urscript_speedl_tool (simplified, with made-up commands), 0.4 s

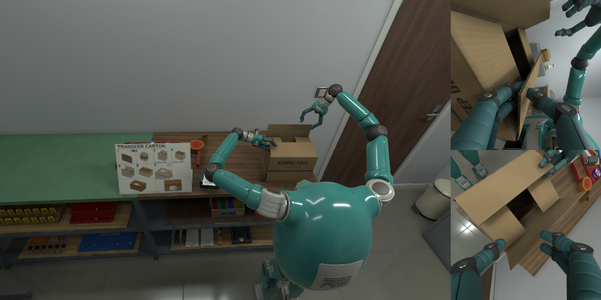R 517 775 1158, -38 92 5, -77 -35 54, 56, tips 0 -42 146, 12 31 147, -12 31 147. L 321 877 1057, 95 31 -5, 27 -89 -37, 0, tips 0 8 145, 12 -7 146, -12 -7 147. Base. Camera 1135, 3 66 75, 100 -4 0

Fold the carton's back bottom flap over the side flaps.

right: speedl(in_tool([-0.063, -0.039, -0.032, -0.23, 0.31, 0.58]), a=5)
right: rq_move(169)
right: set_thumb([0.000, 0.016, -0.004])
right: set_index([0.000, -0.011, -0.003])
right: set_middle([0.000, -0.012, -0.003])
left: speedl(in_tool([0.000, 0.000, 0.000, 0.00, 0.00, 0.00]), a=5)
left: rq_move(255)
left: set_thumb([0.000, 0.000, 0.000])
left: set_index([0.000, 0.000, 0.000])
left: set_middle([0.000, 0.000, 0.000])
set_base([0.000, 0.000, 0.000])
